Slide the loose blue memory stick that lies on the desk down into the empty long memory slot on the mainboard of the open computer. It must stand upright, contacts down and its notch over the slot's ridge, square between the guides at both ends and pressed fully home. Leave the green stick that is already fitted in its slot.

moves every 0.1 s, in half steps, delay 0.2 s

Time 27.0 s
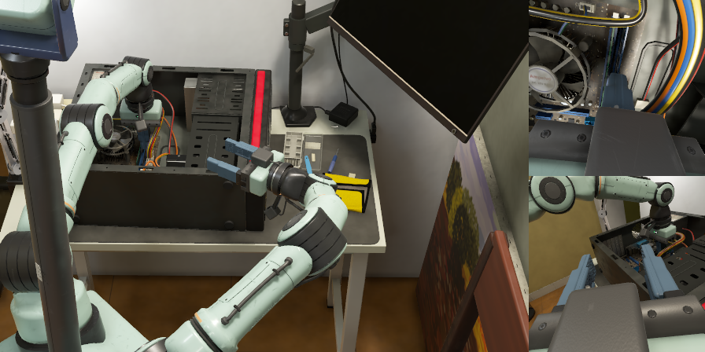C542 R477787576414500550550500586060e520752481 L427843648501600505600499495000e412769574

hold
L497546503
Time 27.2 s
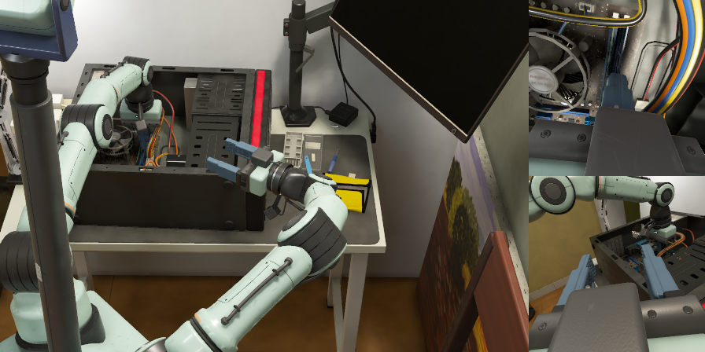C542 R477787575414500550550500586060e520752481 L427843648501600505600499495000e412769574

hold
hold
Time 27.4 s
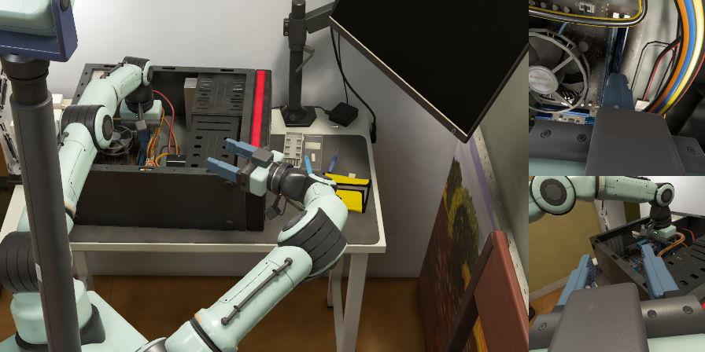C542 R477787575414500550550500586060e520752481 L427844648501600505600499495000e412769575

L499504503
L499464503
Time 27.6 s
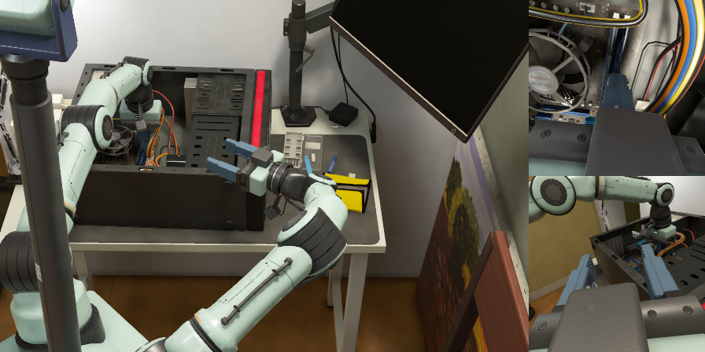C542 R477787575414500550550500586060e520752481 L427844648501600505600499495000e412770575

L499426503
L501390502
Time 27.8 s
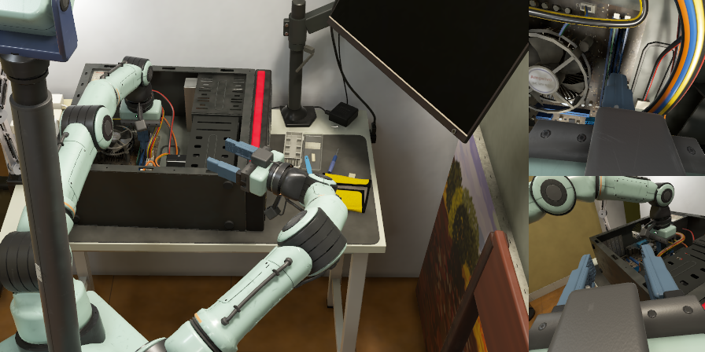C542 R477787575414500550550500586060e520752481 L427844648501600505600499495000e412770574

L500374489
L498376481500500500520
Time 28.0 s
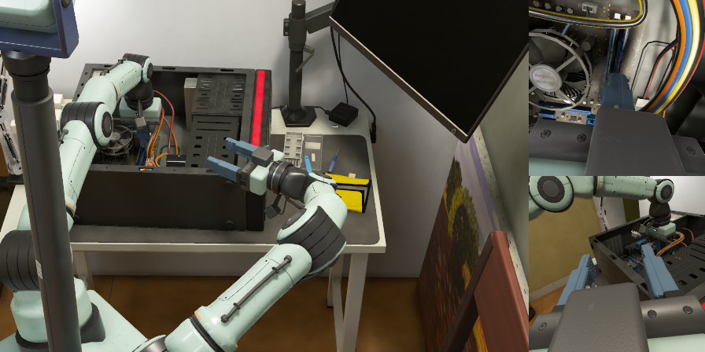C542 R477787577414500550550500586060e520752481 L427840649500600504600500495000e411766574

L498384470
L498398460500500500540
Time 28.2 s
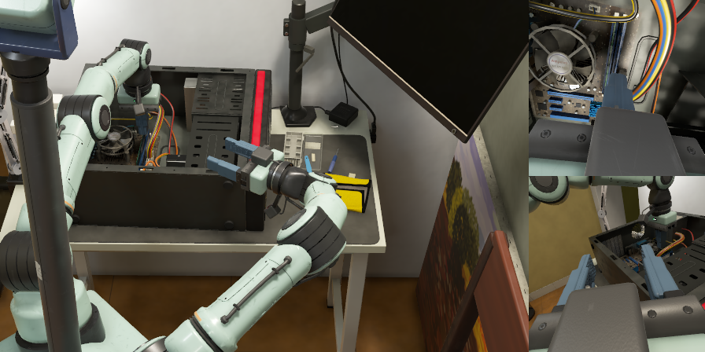C542 R477787576414500550550500586060e520752481 L427829648500600505600500495000e411761573

L496416451500500500529
L496430451500500500517
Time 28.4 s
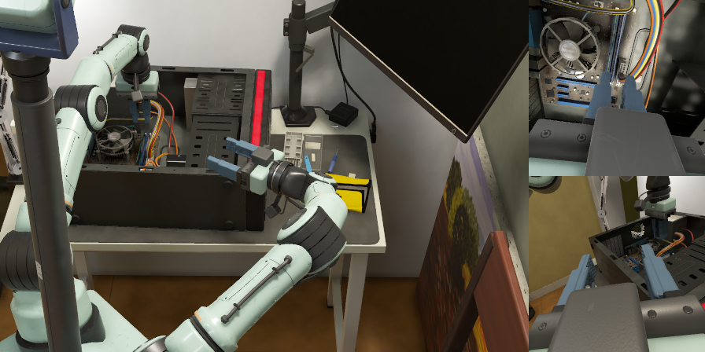C542 R477787576414500550550500586060e520752481 L427819646501600505600500495020e410753570

L495448459
L497462468
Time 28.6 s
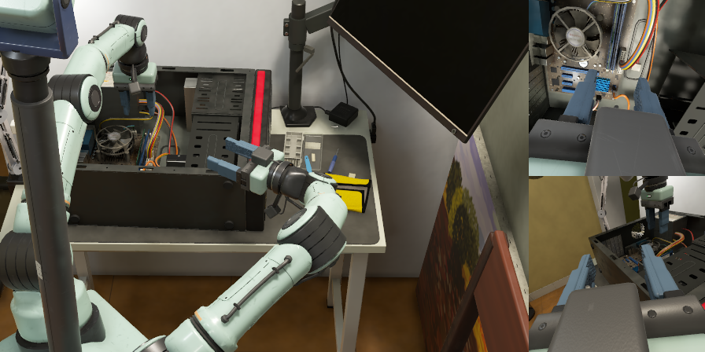C542 R477787576414500550550500586060e520752481 L427810641501600506600500495060e408741565

L498478481
hold
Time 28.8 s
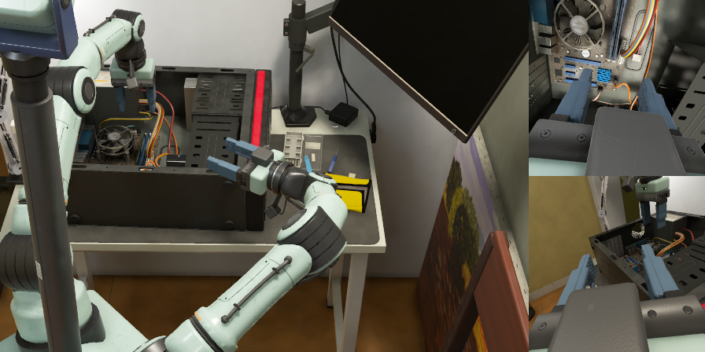C542 R477787576414500550550500586060e520752481 L427805638501600505600500495060e407736562

hold
hold
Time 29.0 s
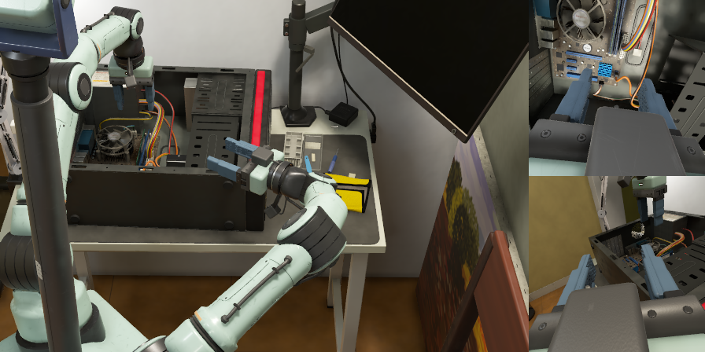C542 R477787576414500550550500586060e520752481 L426804637501600505600500495060e407735562

L500500500
hold
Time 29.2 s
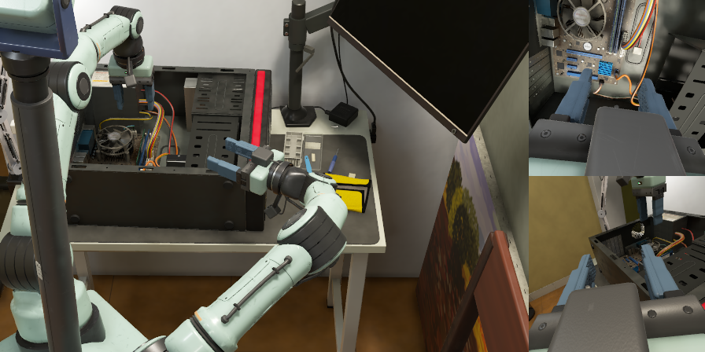C542 R477787576414500550550500586060e520752481 L426803636500600505600500495060e407735561

hold
hold
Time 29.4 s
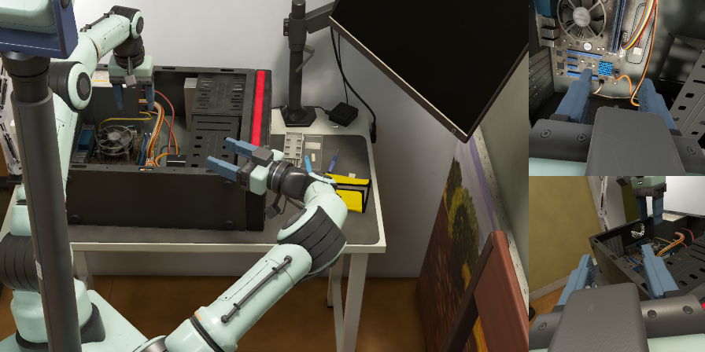C542 R477787576414500550550500586060e520752481 L426803636500600505600500495060e407735561

hold
hold
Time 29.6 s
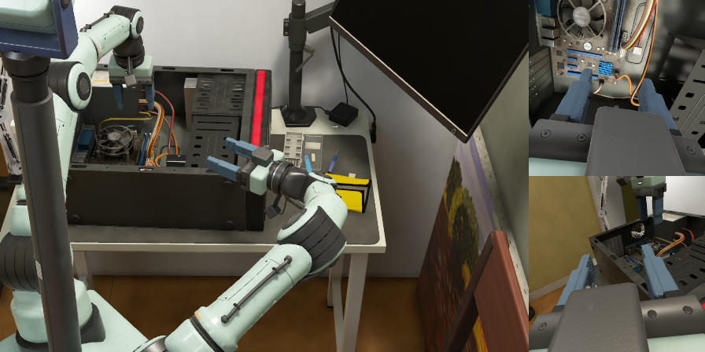C542 R477787576414500550550500586060e520752481 L426803636501600505600500495060e407735561

hold
hold
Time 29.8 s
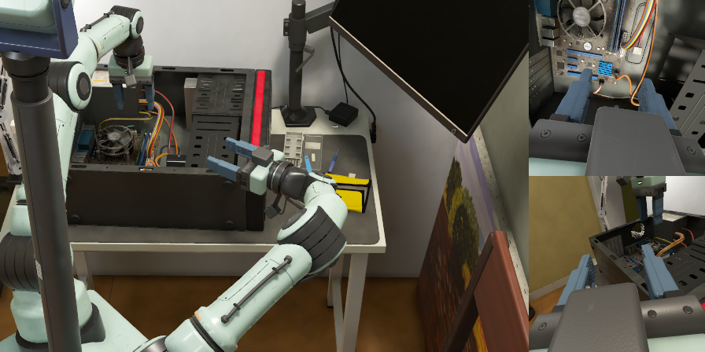C542 R477787576414500550550500586060e520752481 L426803636501600505600500495060e407735561

done
